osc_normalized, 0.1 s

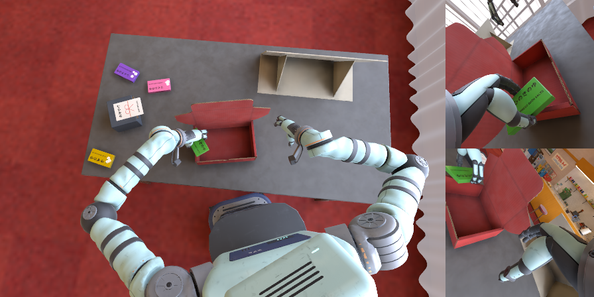R 382 -192 983, 0 0 -100, 97 25 0, 75, tips 13 -4 105, 18 83 105, 3 83 105. L 461 115 896, 0 0 -100, -26 97 0, 51, tips 13 -7 104, 18 -70 105, 4 -71 105. Base. Camera 199 66 1886, 21 -4 -98, -27 -96 -2

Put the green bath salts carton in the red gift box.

[0.000, 0.000, 0.000, 0.000, 0.000, 0.000, -0.85, 0.000, 0.000, 0.000, 0.000, 0.000, 0.000, 0.000, 0.000, 0.000, -0.011, -0.091, 0.001, 0.002, 0.002, -0.154, 0.09, 0.000, 0.000, 0.000, 0.000, 0.000, 0.000, 0.000, 0.000, 0.000, 0.000, 0.000, 0.000]
